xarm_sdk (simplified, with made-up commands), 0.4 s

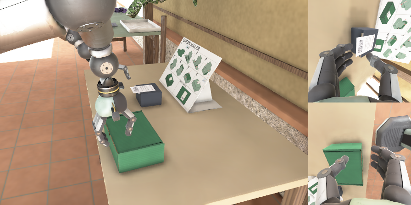R 469 -129 167, 8 -1 -100, -100 1 -8, 56, tips 0 -38 145, 23 36 146, 0 36 147, -23 36 146. L 639 363 128, 70 -9 -71, 70 -7 71, 34, tips 0 26 145, 23 -25 147, 0 -26 146, -23 -25 147. Base. Camera 318 -783 631, 34 81 -47, 92 -38 1
right.set_servo_cartesian([469.1, -128.8, 167.0, -175.2, -0.4, -90.9])
right.set_gripper_position(379)
right.move_thumb(0.0, -37.8, 145.2)
right.move_index(23.0, 36.2, 146.5)
right.move_middle(0.0, 36.2, 146.5)
right.move_ring(-23.0, 36.3, 146.4)
left.set_servo_cartesian([639.1, 362.6, 127.6, 135.1, 0.5, 83.6])
left.set_gripper_position(230)
left.move_thumb(0.0, 26.1, 144.9)
left.move_index(23.0, -25.2, 146.6)
left.move_middle(0.0, -25.8, 146.5)
left.move_ring(-23.0, -25.2, 146.7)
base.move(0.0, 0.0, 0.0)

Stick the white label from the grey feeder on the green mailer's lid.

right.set_servo_cartesian([469.6, -128.3, 166.8, -175.2, -0.3, -90.9])
right.set_gripper_position(384)
right.move_thumb(0.0, -38.2, 145.2)
right.move_index(23.0, 36.3, 146.5)
right.move_middle(0.0, 36.3, 146.6)
right.move_ring(-23.0, 36.7, 146.4)
left.set_servo_cartesian([667.0, 354.1, 95.4, 135.2, 0.6, 84.1])
left.set_gripper_position(237)
left.move_thumb(0.0, 27.4, 144.6)
left.move_index(23.0, -25.8, 146.9)
left.move_middle(0.0, -25.6, 146.7)
left.move_ring(-23.0, -25.3, 146.7)
base.move(0.1, 0.0, 0.0)
